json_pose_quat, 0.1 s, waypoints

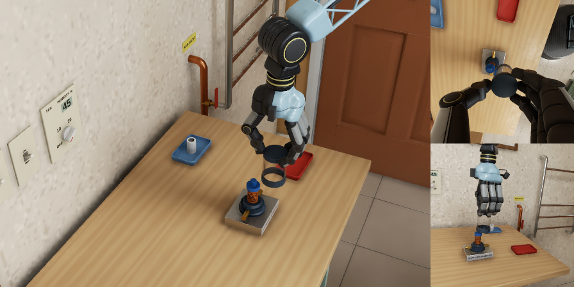R 712 24 227, 1 0 -100, -96 29 -1, 50, tips 0 -33 175, 30 27 177, 0 41 179, -30 29 177. Camera 797 1126 1083, 4 -79 -61, -100 -5 0
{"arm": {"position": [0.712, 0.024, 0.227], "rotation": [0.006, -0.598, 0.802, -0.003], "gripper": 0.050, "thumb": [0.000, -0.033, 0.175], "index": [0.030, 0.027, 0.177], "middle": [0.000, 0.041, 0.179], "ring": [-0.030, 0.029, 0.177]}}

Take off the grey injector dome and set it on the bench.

{"arm": {"position": [0.670, 0.036, 0.180], "rotation": [0.005, -0.465, 0.885, -0.003], "gripper": 0.035, "thumb": [0.000, -0.024, 0.173], "index": [0.030, 0.026, 0.177], "middle": [0.000, 0.025, 0.177], "ring": [-0.030, 0.028, 0.176]}}
